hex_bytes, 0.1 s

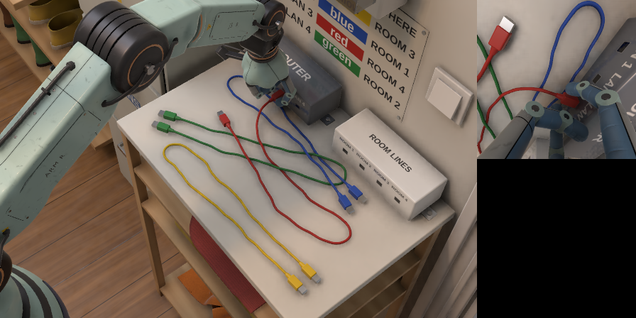R 62 1108 940, 11 99 8, 79 -13 60, 33, tips 0 28 102, 19 11 146, -20 11 147. Base. Camera 1149, 0 82 58, 100 0 0

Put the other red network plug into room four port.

8077757798008077C8C3E8008008008008008008008008007FC7FF801
